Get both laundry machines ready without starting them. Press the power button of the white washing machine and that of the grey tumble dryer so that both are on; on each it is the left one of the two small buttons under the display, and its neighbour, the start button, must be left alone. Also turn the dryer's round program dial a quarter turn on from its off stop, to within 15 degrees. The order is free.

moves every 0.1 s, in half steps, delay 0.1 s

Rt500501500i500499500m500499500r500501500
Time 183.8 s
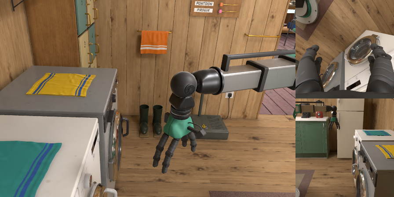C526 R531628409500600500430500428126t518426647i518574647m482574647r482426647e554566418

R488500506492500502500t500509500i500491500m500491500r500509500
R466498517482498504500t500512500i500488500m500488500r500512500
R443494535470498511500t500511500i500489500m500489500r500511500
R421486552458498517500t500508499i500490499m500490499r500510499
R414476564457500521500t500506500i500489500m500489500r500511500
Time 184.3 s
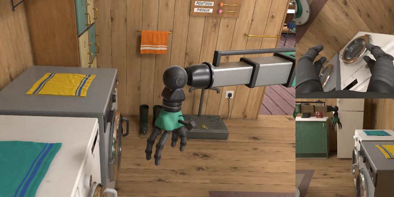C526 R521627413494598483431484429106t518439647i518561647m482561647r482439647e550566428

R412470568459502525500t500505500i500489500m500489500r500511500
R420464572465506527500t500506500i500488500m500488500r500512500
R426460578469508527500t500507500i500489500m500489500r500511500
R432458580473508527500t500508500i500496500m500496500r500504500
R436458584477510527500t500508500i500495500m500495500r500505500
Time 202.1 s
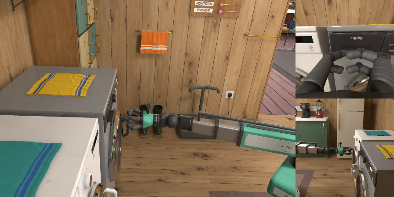C526 R479661518400497496496499600000t500500647i518511609m482511608r482489608e565663513

R493504392498502498500
R487506392
R483506392500502498500
R479508392500502496500
R477508393500502496500
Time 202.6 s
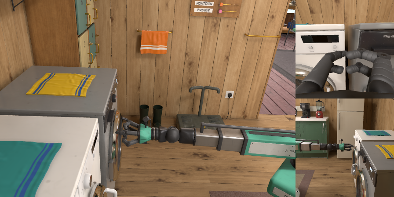C526 R476663485400499499499500600000t500500647i518511609m482511608r482489608e563663487

R477508395500502496500
R477510395500502496500
R480510408500502496500
R482508422500502496500
R489506444
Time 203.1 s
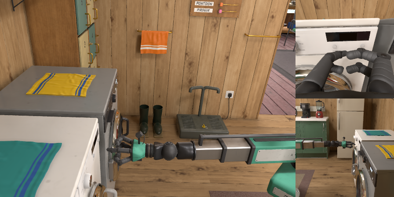C526 R470665458400503502502500600000t500500647i518511609m482511608r482489608e557663461

R493504462500500498500
R496502480
R498502492
hold
hold
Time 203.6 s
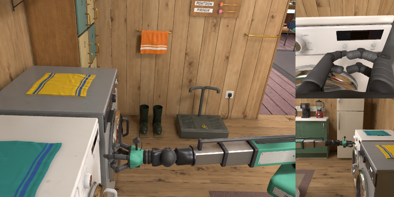C526 R469666450400504502502500600000t500500647i518511609m482511608r482489608e555663453

R500500500
hold
R496500500
R482500500
R466500499
R462500499
R468500499
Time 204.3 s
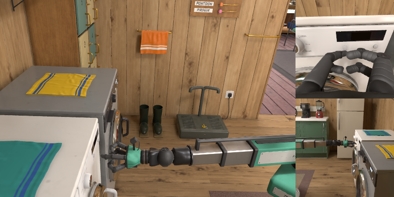C526 R465666450400504502502500600000t500500647i518511609m482511608r482489608e551663453

R476500501
R484500500
R492500500
hold
Rt501499500
hold
R498500500t501498501
R510500500
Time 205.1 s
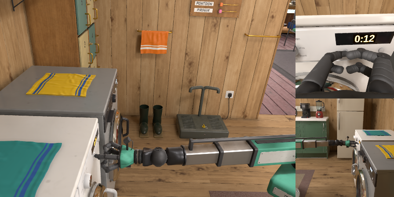C526 R459666450400504502502500600000t500501646i518511609m482511608r482489608e545663452

R526500501
R550500501
R572500500t500501500
R580500500
R576500502
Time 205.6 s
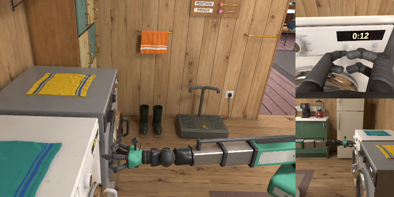C526 R470666450400504502502500600000t501499647i518511609m482511608r482489608e556663453

R560500501
R540500499
R520502500
hold
hold
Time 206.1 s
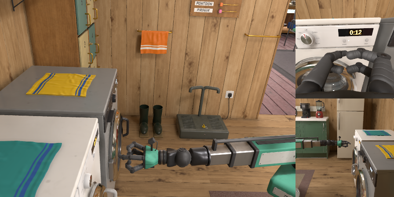C526 R484666450400504502502500600000t501500647i518511609m482511608r482489608e570663453

hold
Rt500499500m500500501r500500501
Rt502489504i500503511m500503512r500497512
Rt506466507i500520531m500520531r500480531
Rt511445504i500546537m500546537r500454537
Rt514445498i500556525m500556525r500445525
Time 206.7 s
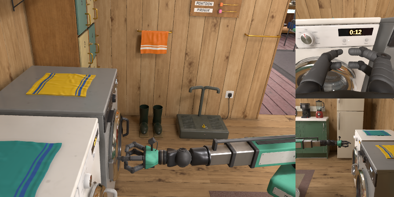C526 R484666450400504502502500600026t504479653i518521630m482521630r482479630e570663453

Rt510460493i500540509m500540509r500460509
Rt506478493i500523499m500522499r500478499
R500500500t504490496
Ri500504499
hold
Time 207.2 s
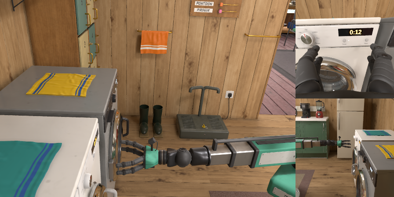C526 R484666450400504502502500600126t518427647i518574647m482573647r482427647e570663453

Rr500499500
hold
hold
hold
hold
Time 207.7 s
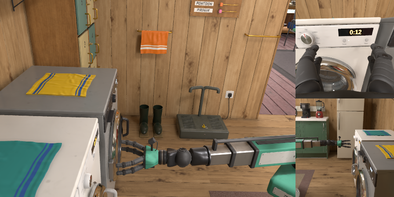C526 R484666450400504502502500600126t519426646i518574646m482573647r482426647e570663453

hold
hold
hold
hold
hold
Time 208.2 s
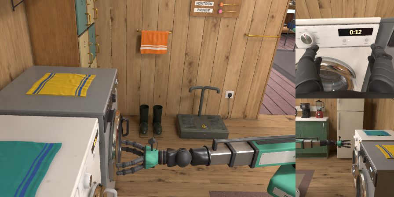C526 R484666450400504502502500600126t519426646i518574646m482573647r482426647e570663453

done
